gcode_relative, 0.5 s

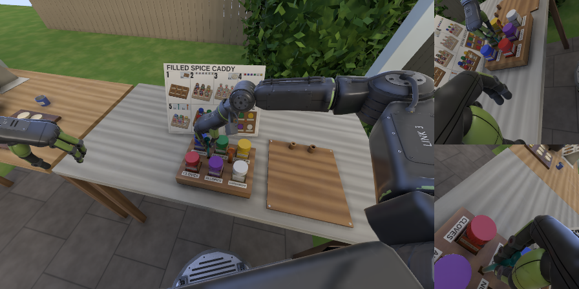R 474 -50 119, -1 -1 -100, 35 94 -1, 1, tips 15 35 125, 24 50 125, 7 53 126, -10 41 58, -22 41 52. L 412 333 211, -1 0 -100, -17 99 0, 61, tips 15 -9 125, 24 -85 126, 6 -85 126, -10 -40 66, -21 -39 60. Base. Head -11 50. Camera 99 -13 566, 63 -12 -77, -19 -98 0

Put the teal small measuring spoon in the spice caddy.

T1 G91 G1 X0.2 Y1.7 Z-16.0 A0.2 B-1.5 C-4.5 S0.2
T2 G91 G1 X-0.1 Y0.4 Z-0.1 A0.0 B0.0 C0.0 S61.1
